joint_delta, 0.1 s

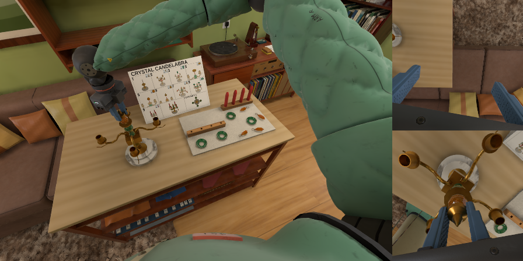R joints 107 6 -109 104 -77 72 32, 613 165 281, 0 0 -100, 88 -48 0, 27. L joints 21 110 -8 110 114 -95 16, 538 598 556, 0 0 -100, 0 100 0, 110. Torso joints 748. Base. Head -9 50. Camera 137 -64 706, 63 -8 -78, -16 -99 -3

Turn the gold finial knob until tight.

R518492482499512479772473 L506500494500499500499500 B500500500
